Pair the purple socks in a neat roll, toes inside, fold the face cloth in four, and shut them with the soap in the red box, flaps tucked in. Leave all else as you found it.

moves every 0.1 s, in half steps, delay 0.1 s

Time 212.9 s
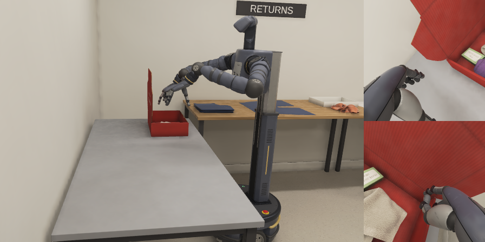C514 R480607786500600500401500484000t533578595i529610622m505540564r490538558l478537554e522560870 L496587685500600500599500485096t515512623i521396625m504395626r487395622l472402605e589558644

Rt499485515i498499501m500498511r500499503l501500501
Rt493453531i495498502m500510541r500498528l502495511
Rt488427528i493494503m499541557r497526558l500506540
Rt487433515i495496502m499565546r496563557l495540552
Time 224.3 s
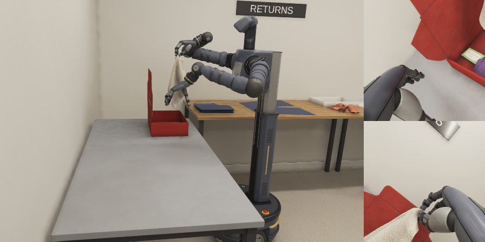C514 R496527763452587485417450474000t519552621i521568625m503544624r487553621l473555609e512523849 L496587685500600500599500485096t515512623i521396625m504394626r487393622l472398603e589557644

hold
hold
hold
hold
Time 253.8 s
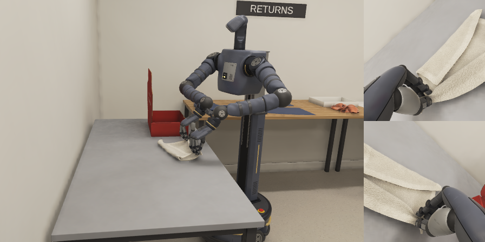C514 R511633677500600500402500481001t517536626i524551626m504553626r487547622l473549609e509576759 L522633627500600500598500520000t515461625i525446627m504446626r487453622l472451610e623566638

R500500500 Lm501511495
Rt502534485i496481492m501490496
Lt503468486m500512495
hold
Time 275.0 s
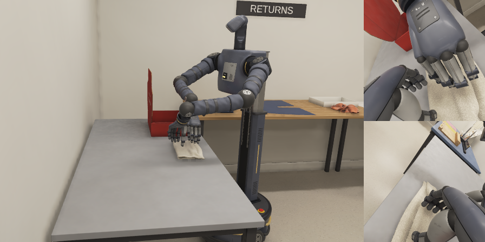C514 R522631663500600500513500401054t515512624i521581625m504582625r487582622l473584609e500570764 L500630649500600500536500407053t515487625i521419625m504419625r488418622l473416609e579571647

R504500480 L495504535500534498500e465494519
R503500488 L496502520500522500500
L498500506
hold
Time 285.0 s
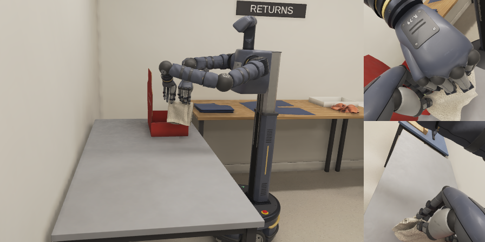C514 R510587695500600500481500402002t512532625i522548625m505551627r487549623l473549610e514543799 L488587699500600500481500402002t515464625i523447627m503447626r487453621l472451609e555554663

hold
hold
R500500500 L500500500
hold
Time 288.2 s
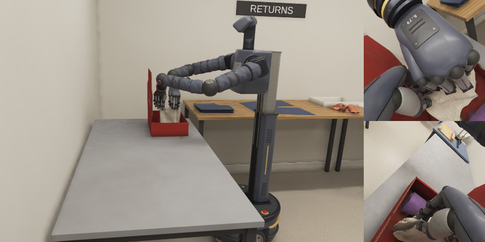C514 R494610759500600500516500401002t513532625i522548625m505551627r487548622l473549610e515559857 L472611756500600500515500401002t514464625i523447626m503447626r487453621l472451609e540566692

R494558549e519516533 L492554547
R494556547 L492554547
R494554545 L492552545
R493552543 L493550541
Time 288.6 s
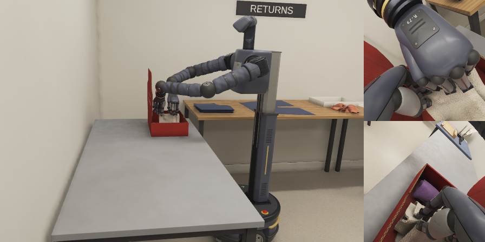C514 R493623770500600500516500401002t513532625i522548625m505551626r487548622l473549610e519564864 L470623767500600500515500401002t514464625i523447626m503447626r487453621l472451609e538570703

R493552539 L493550539e494506551
R495550539 L493550537e492498553
R495548537 L493544535e492494553
R498530522 L496528520e497496532
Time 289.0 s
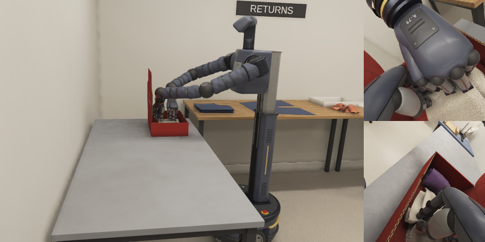C514 R491634779500600500516500401002t513532625i522548625m505551626r487548622l473549610e523568868 L469634775500600500515500401002t514464625i523447626m503447626r487453621l472451609e537572714

R501514508 L498514506
hold
hold
hold
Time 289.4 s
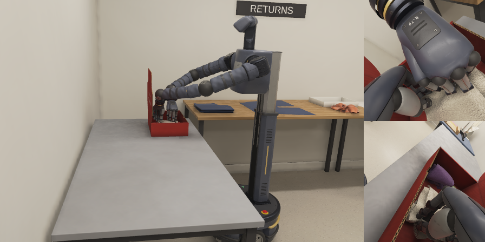C514 R491637782499600500516500401002t513532625i522548625m505550626r487548622l473549610e525569869 L468636778499600500515500401002t514463625i523447627m503447626r487453621l472451609e536571718

hold
hold
hold
R502468494 L502474494
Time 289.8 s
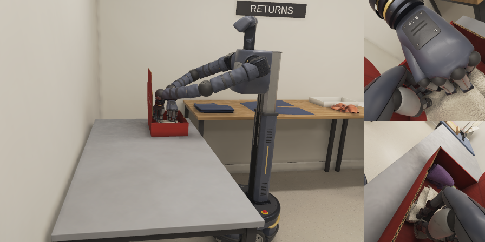C514 R491637782499600500516500401002t513532625i522548625m505550626r487548622l473549610e525569870 L468636778499600500515500401002t514464625i523447627m503447626r487453621l472451609e536571718

R503430488 L503436486e493472444
R506412479 L504416478
R510410471e482460495 L508408469
R511408459e477458484 L509404457
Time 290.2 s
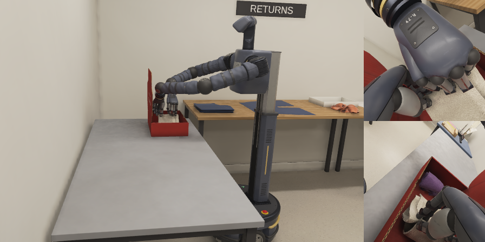C514 R491622779500600500516500401002t513532625i522548625m505550626r487548622l473549610e523564870 L469623775500600500515500401002t514463625i523447626m503447626r487453621l472451609e535566709

R510408447e473464470 L510404447
R509412437e470466458 L509410437
R512420431e470466452 L510418429
R514440423e469470438 L514438421
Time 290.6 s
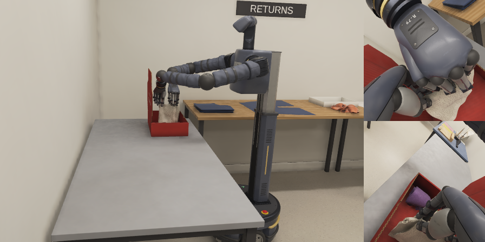C514 R493603767500600500516500401002t513532625i522548625m505550626r487548622l473549610e517556865 L471603764499600500515500401002t514463625i523447626m503447626r487453621l472451609e536558696

R515464414 L515462414
R517480410 L515480410
R517488408 L515488409
R515492409 L514490407
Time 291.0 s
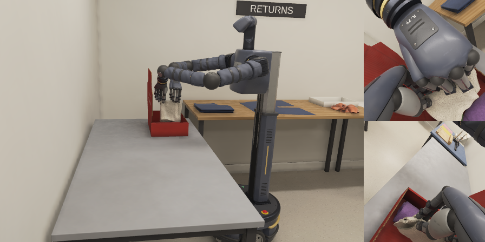C514 R496596751500600501516501401002t513532625i522548625m505550626r487548622l473549610e511552850 L473596748499600500515500401002t514463625i523447626m503447626r487453621l472451609e541554682

R515492414 L513490415e530492451
R512496447 L510494447
R507498481 L504496480
hold
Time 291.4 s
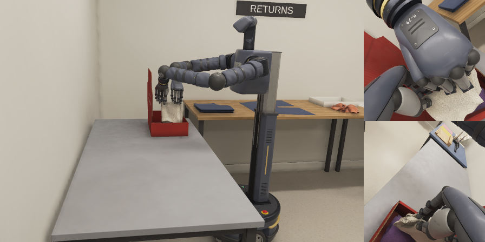C514 R498595735500600501516501401002t513532625i522548625m505550626r487548622l473549610e509551835 L476595731500600501515501401002t514463625i523447626m503447626r487453621l472451609e546554672

hold
hold
R502500496
hold
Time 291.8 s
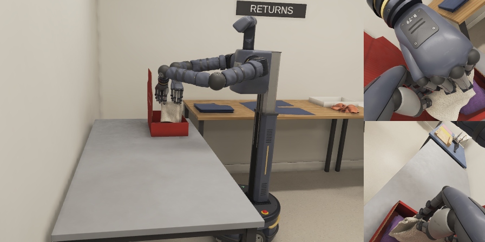C514 R498595735500600500516500401002t513532625i522548625m505550626r487548622l473549610e509551835 L476595731500600500515500401002t514463625i523447626m503447626r487453621l472451609e546554672

hold
hold
hold
hold
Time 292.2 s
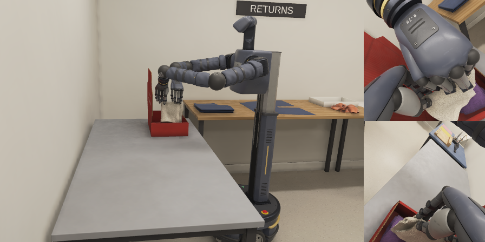C514 R498595735500600500516500401002t513532625i522548625m505550626r487548622l473549610e509551835 L476595731500600500515500401002t514463625i523447626m503447626r487453621l472451609e546554672

hold
hold
hold
hold
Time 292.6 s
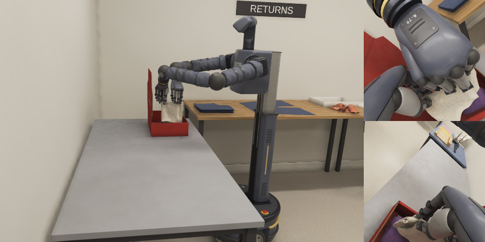C514 R498595735500600500516500401002t513532625i522548625m505550626r487548622l473549610e509551835 L476595731500600500515500401002t514463625i523447626m503447626r487453621l472451609e546554672

hold
hold
hold
hold
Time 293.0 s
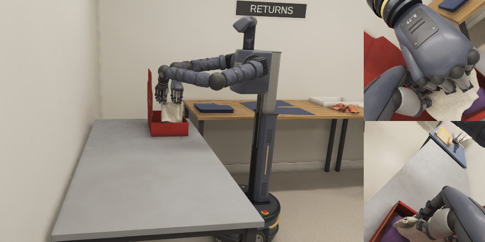C514 R498595735500600500516500401002t513532625i522548625m505550626r487548622l473549610e509551835 L476595731500600500515500401002t514463625i523447626m503447626r487453621l472451609e546554672

hold
hold
hold
hold
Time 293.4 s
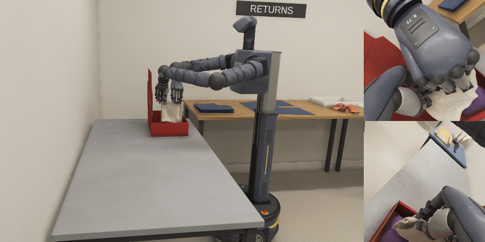C514 R498595735500600500516500401002t513532625i522548625m505550626r487548622l473549610e509551835 L476595731500600500515500401002t514463625i523447626m503447626r487453621l472451609e546554672

hold
R502504498 L500502498
R502524496e502508498 L500522494
R499546492e503518494 L499544492
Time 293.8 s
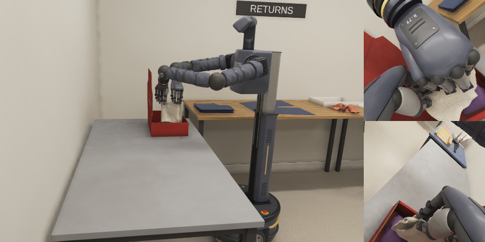C514 R498596735500600500516500401002t513532625i522548625m505550626r487548622l473549610e509551835 L476596731500600500515500401002t514463625i523447626m503447626r487453621l472451609e546554672

R500556494e505528494 L500556494
R500556502e506528502 L498556500
R496548522e506520520 L496546522
R494540545 L494536545
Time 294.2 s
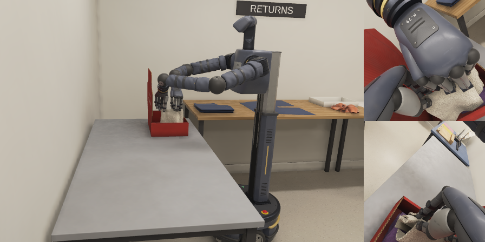C514 R498607735500600501516501401002t513532625i522548625m505550626r487548622l473549610e510556835 L475608731500600500515500401002t514463625i523447626m503447626r487453621l472451609e547559673

R493536557 L491532557
R491534559 L491532559
R491534559 L491532559
R493534561 L491532559
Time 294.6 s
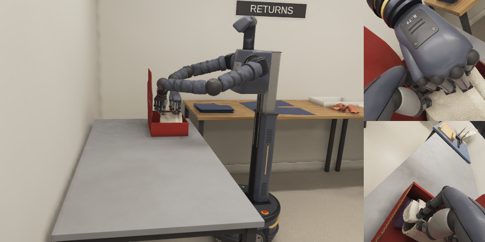C514 R496615747500600500516500401002t513532625i522548625m505550626r487548622l473549610e512560844 L473615744500600500515500401002t514463625i523447626m503447626r487453621l472451609e544563681

R491534563 L489532563
R491534565 L489532565e482510552
R491534565 L489534565e482508554
R491536563 L491534561
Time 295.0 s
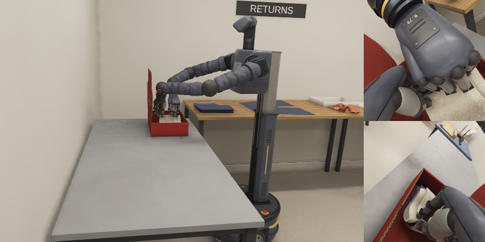C514 R494621759500600500516500401002t513532625i522548625m505550626r487548622l473549610e516564856 L472622756500600500515500401002t514463625i523447626m503447626r487453621l472451609e539566692

R492534555 L492532555
R494532549e517506533 L492532547
R492532547e514504527 L492532545
R492536547e516508525 L492532545
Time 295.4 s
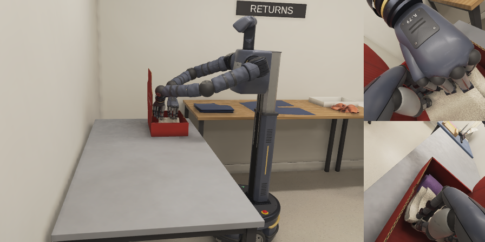C514 R492629773500600500516500401002t513532625i522548625m505550626r487548622l473549610e520566864 L469630770500600500515500401002t514463625i523447626m503447626r487453621l472451609e537569704

R494536547 L494534545e493500557
R493532543 L493530541e493496557
R496520526 L494516525
L499506508
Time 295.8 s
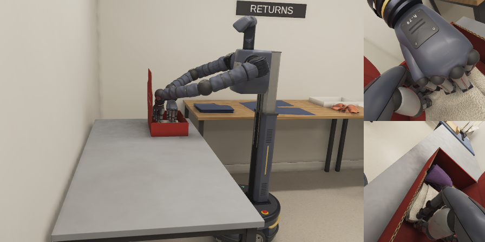C514 R491636782500600500516500401002t513532625i522548625m505550626r487548622l473549610e524568870 L468636778500600500515500401002t514463625i523447626m503447626r487453621l472451609e535569717

hold
hold
hold
hold
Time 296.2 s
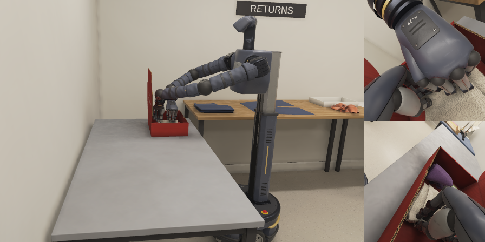C514 R490637783500600500516500401002t513532625i522548625m505550626r487548622l473549610e524568870 L468637779500600500515500401002t514463625i523447626m503447626r487453621l472451609e535569719

hold
hold
R500500500 L500500498r500499500
R500496500t504524492i498493497m500498497r500503500l498506501 L500498498t503480492i497511496m501503498r499493501l499494501
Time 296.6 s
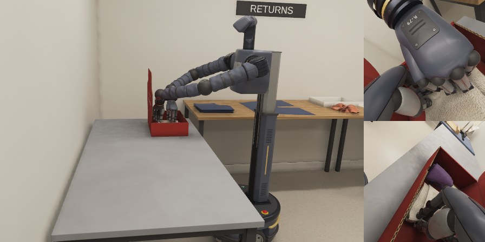C514 R490637783500600500516500401002t513532625i522548625m505550626r487548622l473549610e524568870 L468637779500600500515500401002t514463625i523447626m503447626r487453621l472451609e535569719

R500494502t503504498i500512502m499511499r499516500l498516501 L500496500t502500498i498494499m501490499r499483501l498484501
R500494504t502490499i500520500m499520499r500521501l499524500 L498494502t501514500i499483500m501482500r500480501l499476500
R498492504t502485500i499522500m500516499r500522500l501520499 L498492504t501518500i499481499m500483499r500480500l501480499
R498490502t501484500i498518498m500515499r501512499l501511499 L500490504t500518500i500484498m500487500r501488499l502489499
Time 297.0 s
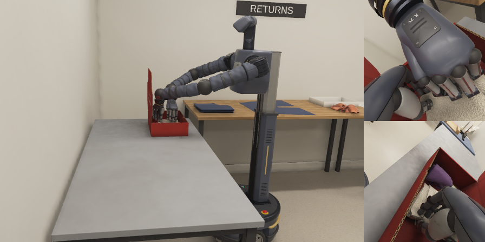C514 R491636784500600500516500401019t515530624i522562626m504565625r487565623l471568610e525568871 L467635780500600500515500401019t515470624i521436626m504434625r487435622l471432610e535569719

R498488502t500493500i499508499m500506500l501504499 L502488504t500508500i500494499m500495500l502495499
R498480502t500499500 L500480502t500501500
R500446500i500499500 L500450500m500501500r500499500l500499500
R500412498 L502416500i500501500
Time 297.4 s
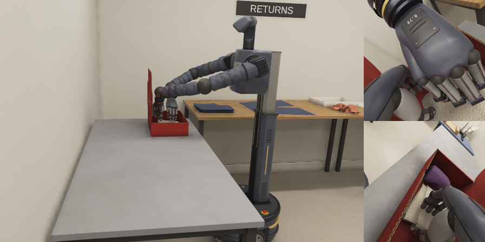C514 R490631784500600501516500401040t515519624i521574625m504574625r487573621l472575609e525566872 L468632781500600500515500401040t515481624i521426625m504426625r488427621l473424609e535567718

R502398496 L503402494e488452457
R503400492500502500500 L505406484e490452457
R507414487498514500500 L511428457500496498500e501466438
R505430490494526500500 L516450428500492498500e515482414
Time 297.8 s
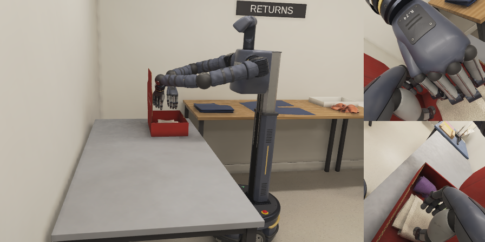C514 R491612783499600500515500401039t515520624i521574625m504574625r487573621l472575609e523558875 L468613779499600500515500401038t515480624i521427625m504427625r487426621l472424609e533558709

R493454509490530501500 L519468410500490500500e522488406
R477474534486530501500e530486546 L521476408502490500500e531490409
R470482549484532501500 L523480412504488500500
R468484551484532503500 L527480417506484502500
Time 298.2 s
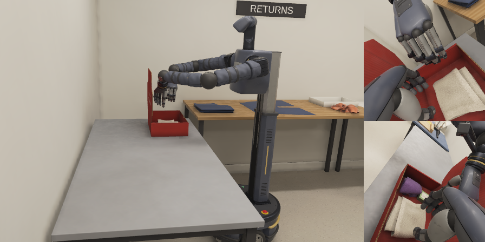C514 R488600786498600492491492401039t515520624i521574625m504574625r487573621l472575609e527553882 L472604758499600501523501403038t515480624i521427625m504427625r487426621l472424609e537555689

R470484549484532503500 L532482419508476505500
R470482549484532503500 L534484421511472507500
R470482549484532503500 L538484425512470505500e573496414
R472484544486528503500 L538482427515470507500e576494422
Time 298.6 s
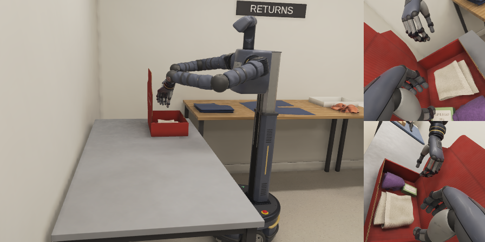C514 R480596797492598481467479408039t515520624i521574625m504574625r487573621l472575609e536552892 L479600741494600507541509409038t515480624i521427625m504427625r487426621l472424609e550556669

R484492527492516501500 L536484427515470507500e580496429
R495498508496506500500 L536484427515470507500e583492437
L534484425513470507500
L534486431512472505500
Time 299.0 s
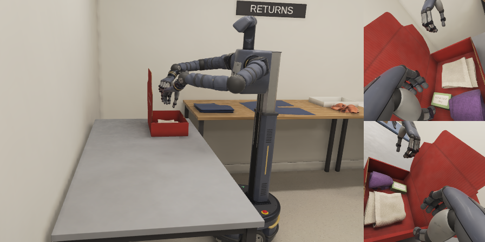C514 R477595802489596476457474414039t515520624i521574625m504574625r487573621l472575609e541551896 L487596725486598516560521423038t515480624i521427625m504427625r487426622l472424609e568554652

L523492458508484503500
R500500502
hold
L496500502
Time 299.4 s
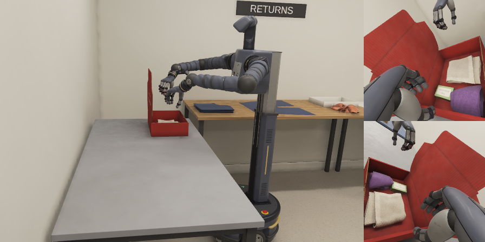C514 R478595802489596476457474413039t515520624i521574625m504574625r487573621l472575609e541551896 L491595717482596519567526430038t515480624i521427625m504427625r487426621l472424609e580553646

hold
hold
R502500498 L502500498
R500500498 L500500498
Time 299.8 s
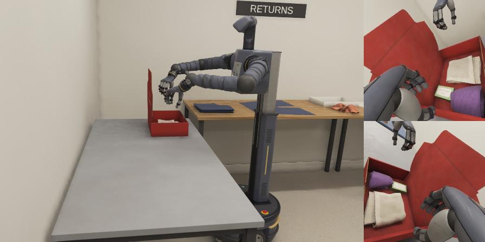C514 R477595802489597476457474413039t515520624i521574625m504574625r487573621l472575609e542551896 L491595717482597519567526430038t515480624i521427625m504427625r487426621l472424609e579553646

hold
hold
hold
R495500508494512495500t500495500i500504500m500505500r500505500l500505500 L497500490510488497500t500504500i500495500m500495500r500495500l500495500
R489500515485524487500t500487500i500513500m500513500r500514500l500514500 L494500480519476492500t500513500i500487500m500487500r500487500l500487500
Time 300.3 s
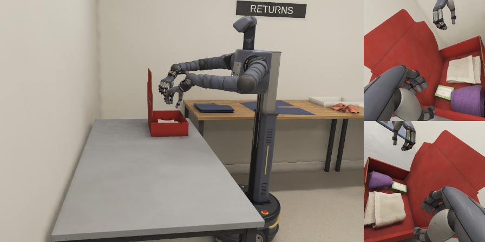C514 R477595802489597476457474413039t515520624i521574625m504574625r487573621l472575609e541551896 L490595717482597519567526430038t515480624i521427625m504427625r487426621l472424609e580553646

R488500519481528486500t500479500i500521500m500520500r500521500l500520497 L494500478521470492500t500521500i500479500m500480500r500482501l500482497
R488500519481528486500t500475499i500521501m500524500r500524500l500521494 L494500478521470492500t500523500i500476500m500476500r500478500l500481494
R488502519483528487500t500480498i500519499m500520500r500517500l500514494 L494502478521472492500t500521498i500483499m500479500r500479500l500485493
R485502517483528487500l500509496 L492502479521472492500r500486499l500491496
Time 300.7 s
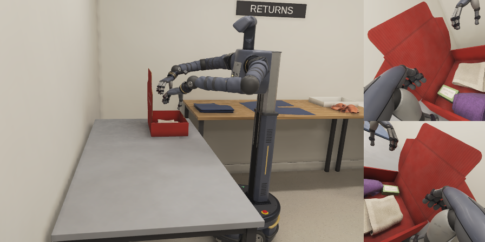C514 R475595805493594466439469428080t515500625i521595626m504594626r487595622l472596607e545551899 L489595713483594530581531450079t515500625i521405626m504406626r487407622l472406607e584553644

R487502517481528486500t500495499r500506500 L494502478521472492500t500506499i500496499l500496498
R488500519481528486500 L494502478521472492500l500498499
R488500519483528485500i500501500 L494500478521472492500
R490502519483528485500 L494500480522472494500
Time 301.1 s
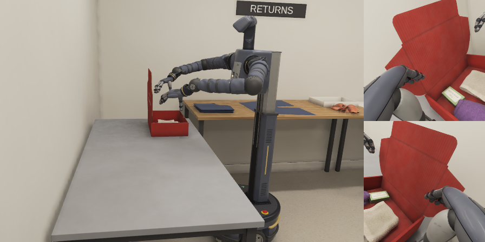C514 R472595809494589454421467447096t515488623i521605624m504606625r487607622l472603603e548550901 L487595709481589541591532474096t515512623i521397625m504394625r487393622l472396602e588554643

R489502517481528486500 L494502480522472494500
R487502517481530486500 L494502480521472492500
R488502519483530485500 L494500480521472492500
R488500519483528485500 L496502478521470492500
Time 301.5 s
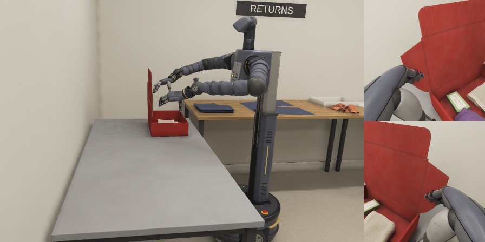C514 R469595812492582444409471471096t515488623i521605625m504606625r487607622l472603603e551550902 L486595705475582551596529499096t515512623i521396625m504394625r487393622l472395602e591555642

R489500517481528486500 L496502478523470492500
R489502517481528486500 L494502480523472492500
R489502517481528486500 L494502480521472492500
R489502517483530485500 L494502480521472492500
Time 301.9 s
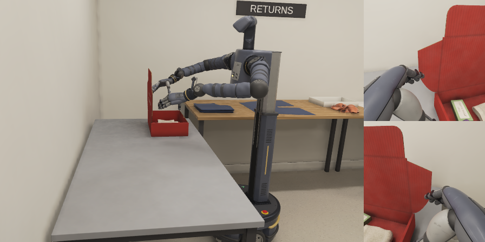C514 R466595816488575435402479494096t515488623i521605625m504606625r487607622l472603603e553552903 L485595700468575558594521525096t515512623i521396625m504394625r487393622l472395602e595558642

R489502517483530485500 L496502480523472492500
R489502517481528486500 L496502480523472492500
R489502517481528486500 L495502482521472492500e502512504
R485502513483528487500 L489502483519472492500
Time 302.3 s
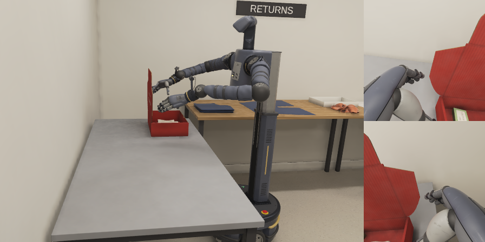C514 R464595819480567428402491518096t515488623i521605625m504606625r487607622l472603603e556555904 L483595696459566563588509547096t515512623i521396625m504394625r487393622l472395602e597562643

R467500509485522489500e485512489 L470500482517476493500
R450500500489516491500e470516480 L455500486514484495500
R452502480496512496500e464526473 L450500504506488498500
R467502459498510498500 L456502526502492500500
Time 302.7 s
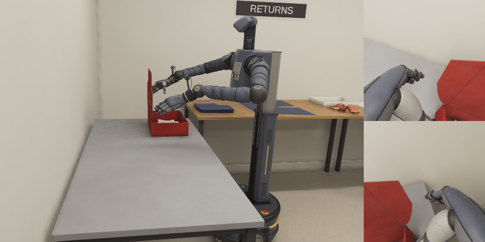C514 R457595821473560425406502535096t515488623i521605625m504606625r487607622l472603603e553558901 L477595693451560563578498562096t515512623i521396625m504394625r487393622l472395602e593566645

R476498452500508500500 L461500537500492500500
R478498452500508500500 L463498539498492500500
R476498454500508500500 L463498539500492500500
R474500452500508500500 L461500537500492500500
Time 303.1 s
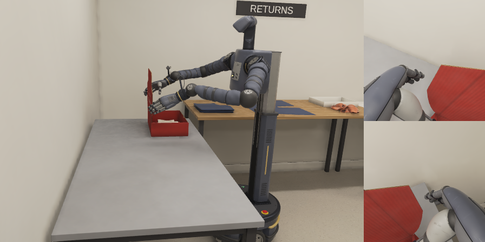C514 R451595813469560426409503540096t515488623i521605625m504606625r487607622l472603603e544565894 L469595698448560561574497567096t515512623i521396625m504394625r487393622l472395602e583572651

R474500452500508500500 L459500537500492500500
R476500454500510500500 L463500535500490500500
R485500469500518502500 L476500524500482500500e467518533
R495500486502528502500 L491500511500472502500e476520530
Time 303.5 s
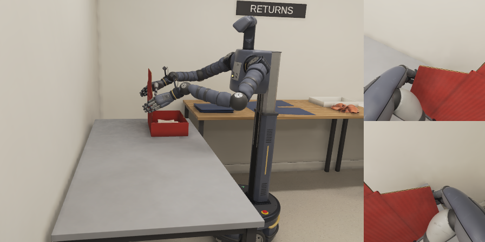C514 R444595801464560429412504547096t515488623i521605625m504606625r487607622l472603603e537572884 L459595707444560557570497572096t515512623i521396625m504394625r487393622l472395602e573578659

R500498496500532500500 L498498506498466502500
R502500498500534500500 L500498504500466500500
R504500498500536500500e485520463 L502500502500466500500
R506500498500534500500i500502499 L506502503500466500500
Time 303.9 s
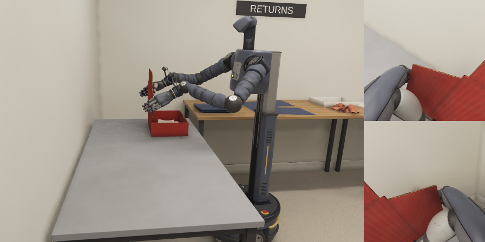C514 R443595800448560439425503566096t515488623i521605625m504606625r487607622l472603603e534578876 L457595708432560542551497586096t515512623i521396625m504394625r487393622l472395602e568582666

R518500495500530500500 L517502511500468500500
R531500489500526500500 L526500518500474500500i500498499
R540500479500518500500 L531498532500484500500
R545500462 L532498548498494500500e490510521
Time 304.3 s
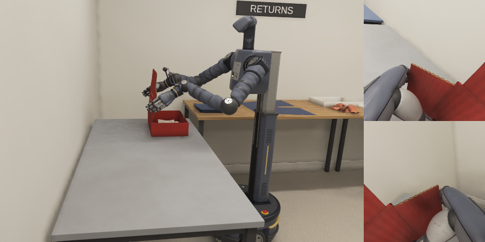C514 R445595801435560453443503582096t515488623i521605624m504606625r487607622l472603603e532582869 L460595709424560525528497596096t515512623i521394624m504394625r487393622l472395602e565587673

R546500450i501501500 L529500562e488508523
R540504453504496500500 L523504558498504498500e490510523
R530506449508496499500i501503499 L513506557494504497500e482508530
R522508446514498499500 L503508556488502495500e473504536
